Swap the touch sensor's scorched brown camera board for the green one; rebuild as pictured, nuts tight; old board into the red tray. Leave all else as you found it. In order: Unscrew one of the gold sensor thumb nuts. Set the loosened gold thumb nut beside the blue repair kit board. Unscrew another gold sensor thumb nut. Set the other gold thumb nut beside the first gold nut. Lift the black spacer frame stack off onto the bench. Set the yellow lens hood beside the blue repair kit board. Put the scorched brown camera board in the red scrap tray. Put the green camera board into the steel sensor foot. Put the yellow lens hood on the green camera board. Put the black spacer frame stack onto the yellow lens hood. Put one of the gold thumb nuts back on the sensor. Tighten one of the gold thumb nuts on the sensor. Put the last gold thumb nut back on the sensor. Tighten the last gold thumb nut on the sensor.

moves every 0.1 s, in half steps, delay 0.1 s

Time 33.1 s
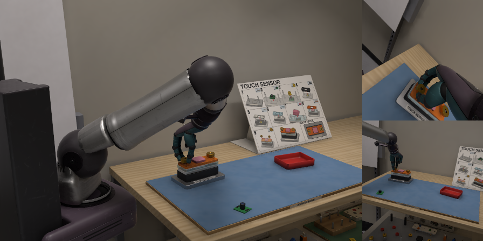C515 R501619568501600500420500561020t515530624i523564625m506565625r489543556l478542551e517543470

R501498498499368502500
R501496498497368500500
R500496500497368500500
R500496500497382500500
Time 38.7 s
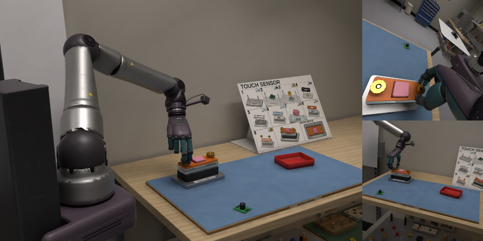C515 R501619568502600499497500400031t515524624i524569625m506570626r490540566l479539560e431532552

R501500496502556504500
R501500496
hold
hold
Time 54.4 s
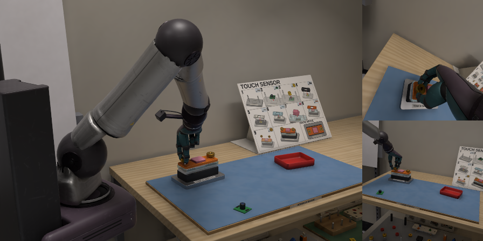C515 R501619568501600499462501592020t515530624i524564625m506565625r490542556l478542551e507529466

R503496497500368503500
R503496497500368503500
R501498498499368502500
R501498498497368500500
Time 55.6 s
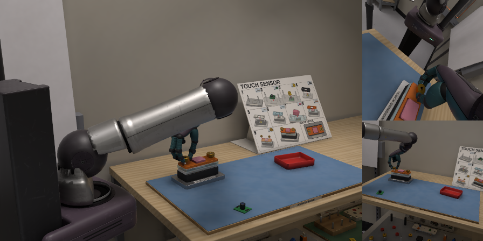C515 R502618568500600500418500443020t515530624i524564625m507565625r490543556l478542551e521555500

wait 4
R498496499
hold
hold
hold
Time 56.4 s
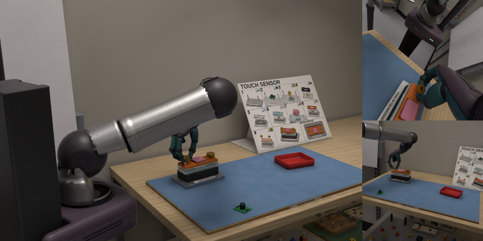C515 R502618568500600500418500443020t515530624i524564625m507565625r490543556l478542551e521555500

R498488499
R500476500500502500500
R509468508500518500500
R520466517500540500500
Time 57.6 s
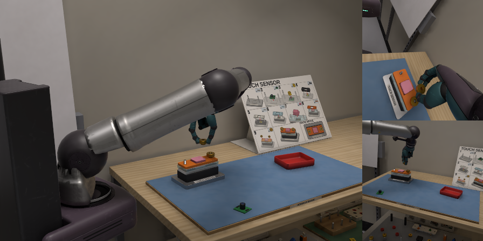C515 R518608582500600499411500546020t515530624i524564625m507565625r490543556l478542551e520548490

R557524548501614498500
R557540548501612498500e478458489
R552562544501606498500
R546584539501594498500
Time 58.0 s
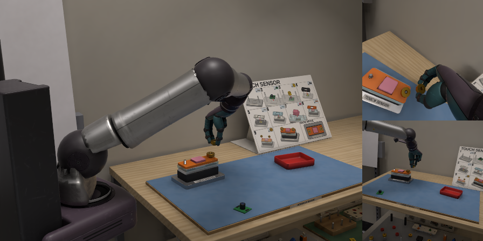C515 R528613590499600499459501591020t515530624i524564625m507565625r490543556l478542551e517541485

R534594528503572497500
R521594518503548497500
R511582509503526497500
R503568503501512498500
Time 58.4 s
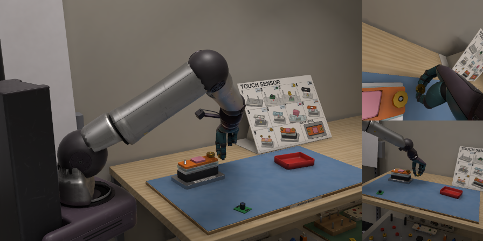C515 R534630595499600499500501600020t515530624i524564625m507565625r490543556l478542551e514538493

R500548500t503517494
R498530499
R498516499
R498506499
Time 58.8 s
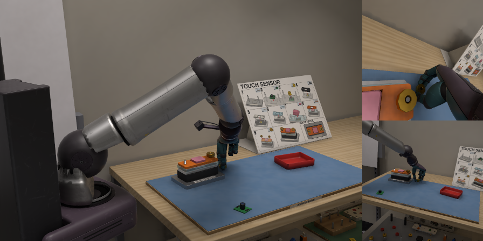C515 R535637596500600500502500600020t516530624i524564625m507565625r490543556l478542551e515540495

hold
hold
Rt501513496i498493498m499493497
Rt500504499i499498499m500498499
Rt500499500i500501500m500501500
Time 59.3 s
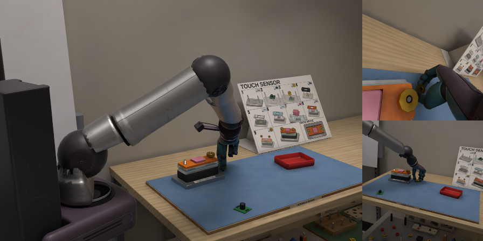C515 R535637596500600500502500600020t516529624i524564625m506565625r490543556l478542551e516540495

Rt500497500i501503500m501503500
Rt500495500i500505500m500505500
Rt500493500i500508500m500507500r500498503l501498502
Ri499506500r500497504l500499503
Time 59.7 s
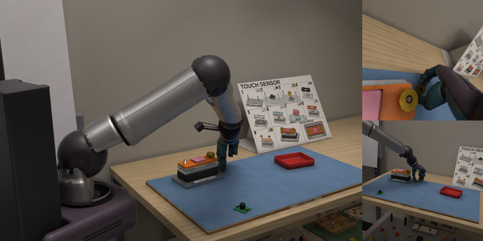C515 R535637596500600500502500600031t516524624i524569625m507570625r490543557l478542551e516540495

Rt499497500r500498507l501498506
R498496499l500499504
R498486499r500500504
R498470499500502500500l500500502
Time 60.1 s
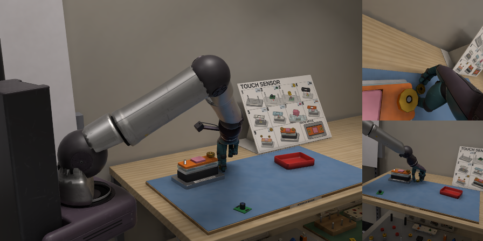C515 R535636596500600500502500600037t515521624i524573625m507573625r490540563l478540557e515540495

R497444497500508500500r500500502
R497422495500518500500r500500502
R494412492500542500500l500500501
R489416491500568500500l500500501
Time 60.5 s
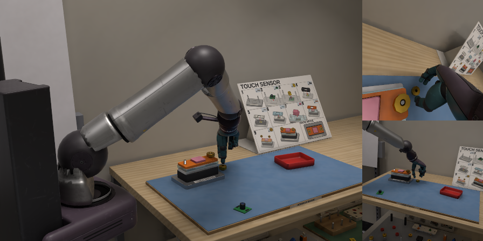C515 R534625595500600500512500599037t515521624i524573625m507573625r490540566l478540558e509530494

R488434490500582500500
R488448490500586500500
R490460487501586498500e347428589
R492468488500584497500e353452588
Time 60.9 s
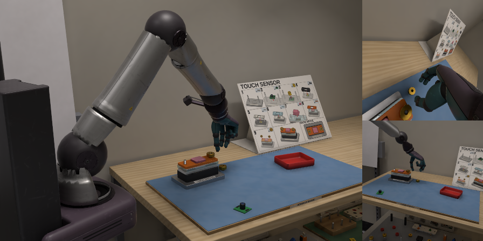C515 R532617594499600499553501585037t515521624i524573625m507573625r490540566l478540559e490515504

R493474486500582497500
R492478488498584499500l501499501
R490480487498594499500
R489482485498608499500
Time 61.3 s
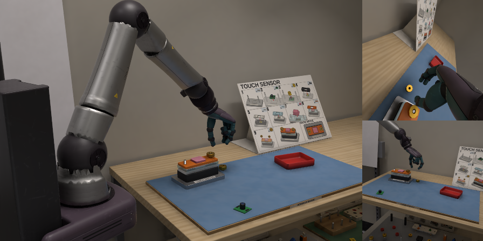C515 R531612591498600500590501543037t515521624i524573625m507573625r490540566l479539560e463508521

R489488483498616496500
R487492481497620497500
R486494483497620497500
R484498481497622500500
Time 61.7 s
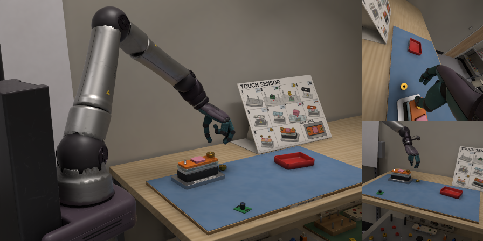C515 R529610589500600501597501474037t515521624i524573625m507573625r490540566l479539560e452514533

R484502481497620500500
R484506481497620500500e527570570
R484508481497620500500
R485510480497620503500
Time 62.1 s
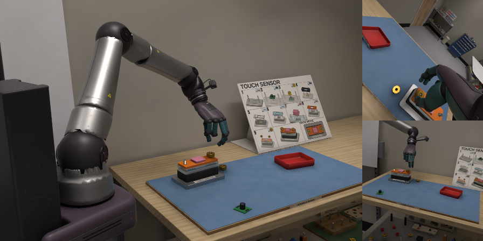C515 R526610586501600501556500417037t515521624i524573625m507573625r490540566l479539560e454525545

R487512481497616503500
R486514483497608503500
R487516484497594503500
R490516487499578504500
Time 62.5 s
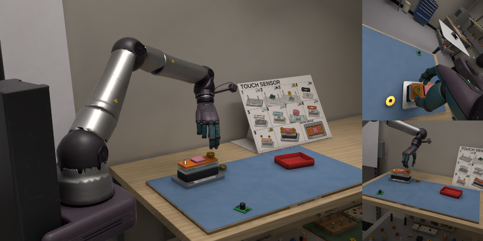C515 R524612584501600500494500400037t515521624i524573625m507573625r490540566l479539560e463535551

R495514488500556503500
R496512492500538503500
R497508495
hold
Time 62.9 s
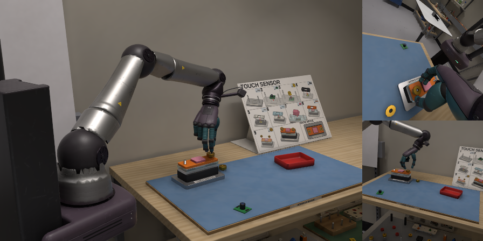C515 R523614583500600500468500405037t515521624i524573625m507573625r490540566l479539560e468538551

R500502497500502500500
hold
hold
R500500497
R500508494
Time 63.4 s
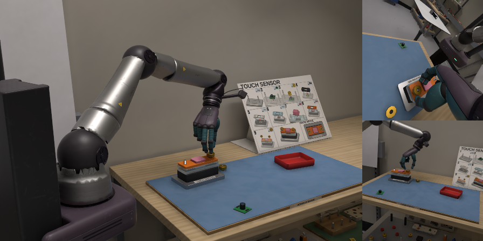C515 R523615583500600500466500406037t515521624i524573625m507573625r490540566l479539560e469539551

R500518494
R500526494
R501526496
hold
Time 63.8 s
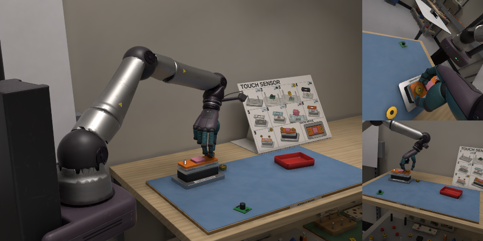C515 R523618582500600500466500406037t515521624i524573625m507573625r490540566l479539560e469540552

hold
R500500497
R500500497
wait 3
Rt500504500i500495500m500495500
Rt500510500i500489500m500489500
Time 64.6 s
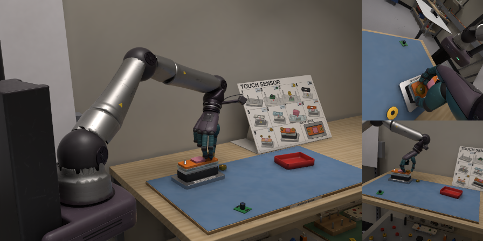C515 R523620582500600500466500406037t515521624i524573625m507573625r490540566l479539560e469540552

Rt500510500i500489500m500488500
Rt500501500i500501500m499500500
Rt501509498i499498499m499498498r500500499l500501499
Rt502523492i498491496m499491495r500500497l500500497
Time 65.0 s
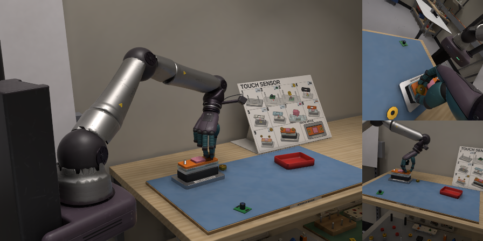C515 R523620582500600500466500406023t515526624i524565626m507565626r490540566l479539560e469540552

Rt504536485i498483494m499484493
Rt504534485r500500497l501500497
R498498496500498500500t504535485i498483494m500483493r500500497l501501497
R498498496500484500500
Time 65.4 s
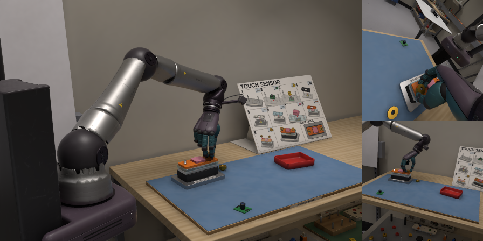C515 R523620583500600500466500406019t516530623i524564624m505564624r490540563l479539557e469541552

R498498496500464500500t503534484i497483494r500500497l500500498
R500498497500438500500t502532486i498485495m499485493r500500497l500500498
R500498497500416500500t501525491i498489497m499489496l500500498
R498498496500394500500t501528489i498487496m499487495r499501497l500501498
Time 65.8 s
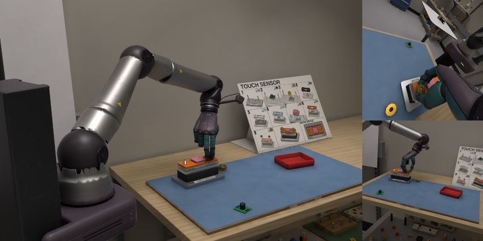C515 R523620583500600500483500401019t516529624i524564624m507564624r491540560l479540554e465538552

R498498496500376500500t501527490l500501498
R498498496500366500500t501528489e436418446
R498498496498362499500t502532486i498485494m499485493r500501499l500501499
R498498496498360499500t503535484i498483494m499483492
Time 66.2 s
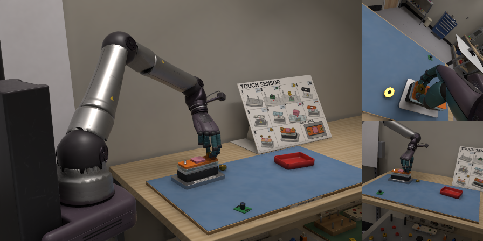C515 R523620583500600500558501418020t516529624i523563625m507564625r490541557l479541551e452523544

R500498494498360499500r500502499
R500498494500360500500
R500498494501362498500i497484494
R500498494501372498500
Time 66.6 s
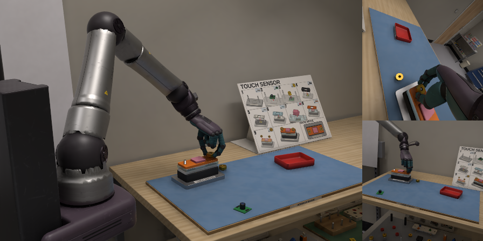C515 R523620583499600499597500477019t516529624i525563625m507564624r490543556l478541551e449514534

R500498494503384500500
R500498494502398501500
R500498494503416500500
R500498494501428498500e587492424
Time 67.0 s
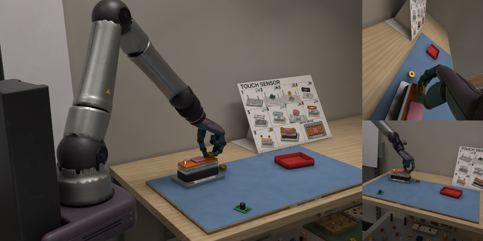C515 R523620582499600499585501552019t516530624i524563625m507564624r490543556l478541551e461506516

R500498494501436498500
R502498494500438500500e603512414
R502498494502438501500
R502498494502434501500e620540400
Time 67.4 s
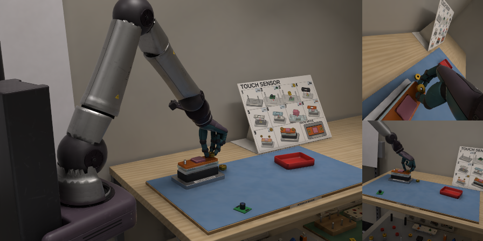C515 R523620582500600499559501581019t516530624i524563625m507564624r490543556l478541551e478507503

R501498496502432501500
R501498496502428501500
R501498496500412503500e639606397
R503496497502390504500
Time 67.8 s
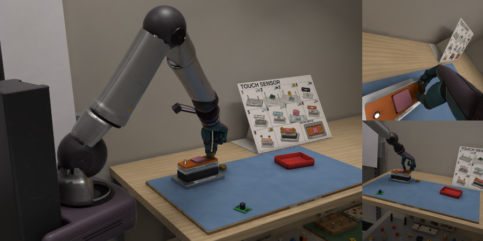C515 R523620582501600499527501596019t516530624i524563625m507564624r490543556l478541551e493514490

R504496495503372503500e633656442
R504496495503364503500
R503496497503362503500
R503496497500360503500
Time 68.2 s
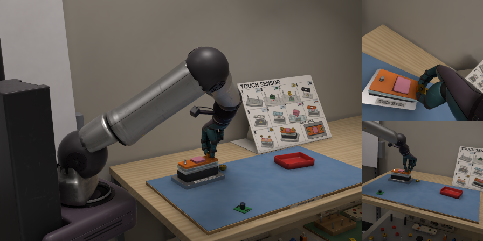C515 R523620582501600499450501587019t516530624i524563625m507564624r490543556l478541551e518543481

R503496497500360503500
R503496497499360502500
R501498498499362502500
R501498498499364502500
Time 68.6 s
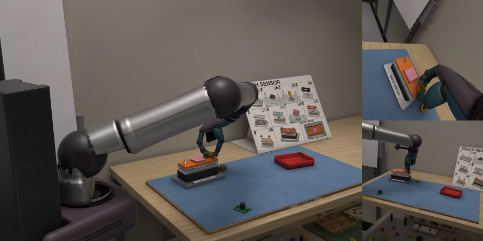C515 R523620582501600500405501532019t516530624i524563625m507565625r490543556l478541551e522554495

R500496497499380502500e473534613
R500496497499404502500
R500496497497440500500
R500496497498470499500
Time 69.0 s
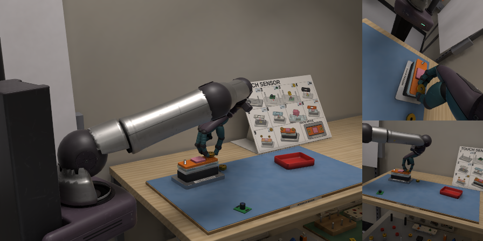C515 R523620582500600501410500456019t516530624i524563625m507564625r490543556l478541551e518560516

hold
hold
hold
R500498497500510500500t502522493i498490497m499489496
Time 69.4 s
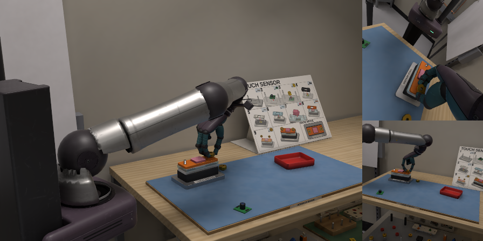C515 R523620582500600500414500449019t516530624i524563625m507564625r490543556l478541551e517560517

R500498497500526500500t500504499i500498499m500498499
R500498497500550500500t500498500i500502500m500502500
R500498497500574500500t501497500i500504500m500504500
R500498497500598500500t501496500i500504500m500504500e526486413
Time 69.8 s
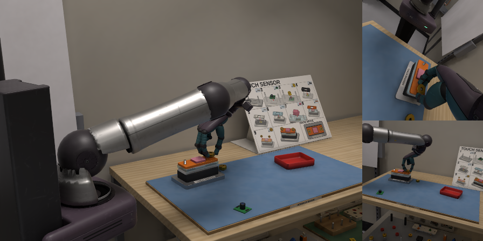C515 R523620582500600500404500472024t515527624i524565625m507568625r490543556l478541551e519559512

R500498497502616501500
R500496497502626501500t500497500m500501500r500500501l500500501
R500496497502630501500r500500503l500500503
R497496497502630501500i499501500r500499503l500499503
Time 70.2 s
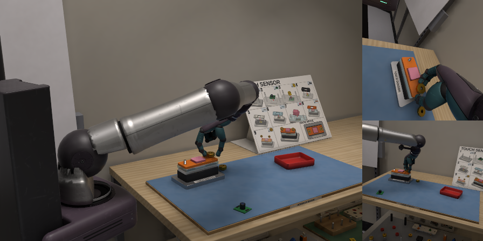C515 R524619582501600499409501541030t515524624i525568625m507570625r490543557l478541552e522553493

R497498497503630500500r500498506l501498505
R497498497503630500500r500498505l501498504e449400423
R497500497503630500500r500499505l501499504
R496500499503630500500m499500500r500499503l500499502
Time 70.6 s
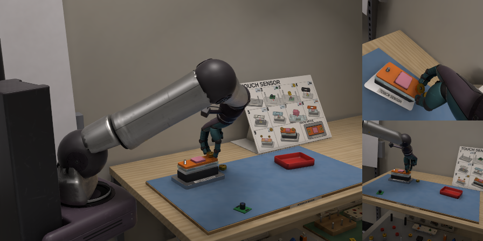C515 R523619582500600499454501589031t515524624i524569625m507570625r490541563l479539557e517541481

R496502499501626498500r500500502l500500502
R497498497501610498500
R500496497503590497500t500500501i500501501r500500501
R500494497503576497500e375426593
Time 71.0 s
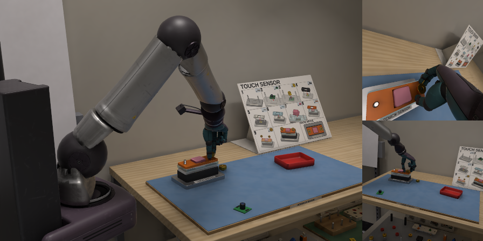C515 R523620582499600498523502597031t515524624i524569625m506570625r490540565l479539559e498518487

R501494498503570497500
R498494499501566498500e382462594
R498494499501562498500
R500494500500562497500e394488586
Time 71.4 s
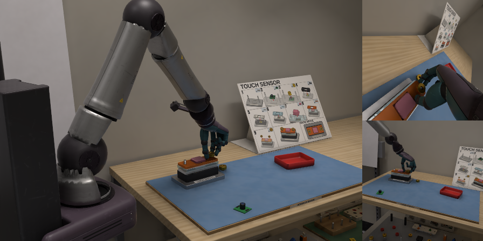C515 R523620582499600500564501577031t515524625i524570626m506570625r490540566l479539559e473506506

R500494500500562497500
R500496500498570499500
R500494500498578499500
R500496500498586499500
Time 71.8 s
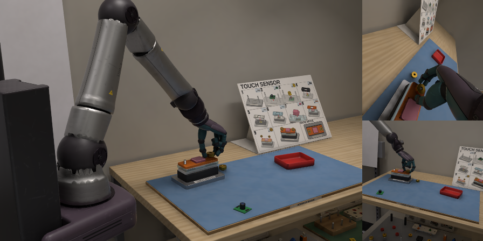C515 R523620582499600500586501550031t515524625i524570626m506570625r490540566l479539559e461506517

R500496500498600496500
R500498497497614497500
R498498499498624499500
R498498499498628499500
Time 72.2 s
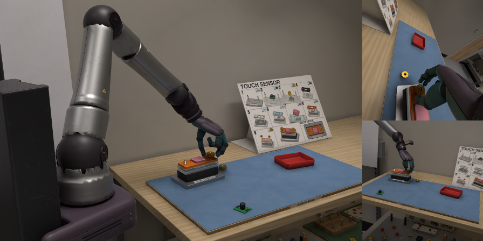C515 R523619582499600501598501482031t515524625i524570626m506570625r490540566l479539559e447513534

R498500499498630499500e511574583
R498500499497630500500
R498500499499630502500
R497500497499628502500
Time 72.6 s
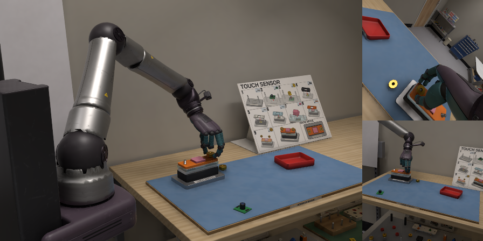C515 R523619582501600501566500425031t515524625i524570626m506570625r490540566l479539559e448522544

R497502497497628503500
R498500496499626504500
R500500497499608504500
R500500497500584503500
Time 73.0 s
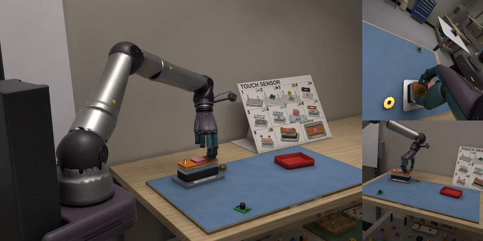C515 R523619583501600500488500401031t515524625i524570626m506570625r490540566l479539559e462539554

R498500496500552503500
hold
R500498497
hold
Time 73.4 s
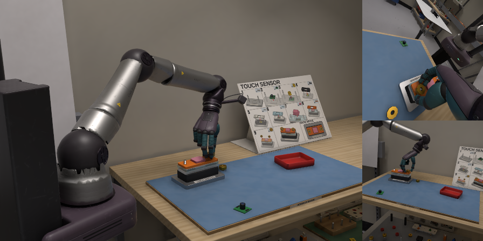C515 R523619582500600500466500406031t515524625i524570626m506570625r490540566l479539559e467542554

hold
hold
R500500497500494500500t500506500i500494500m500496501
R500500497500486500500
R498498496500466500500t500506500i500493500m500495500
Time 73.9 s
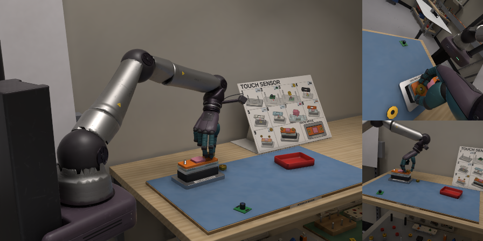C515 R523619583500600500467500406030t515524625i524569626m506569625r490540566l479539559e467542554

R498498496500444500500t500501499i500497499m500494499
R498498496500414500500t500508498i499495499m500496499
R500498497500390500500t500516495i499493497m500494497r500500497l500500498
R500496497500374500500t501522493i499490497m500493497l501500497
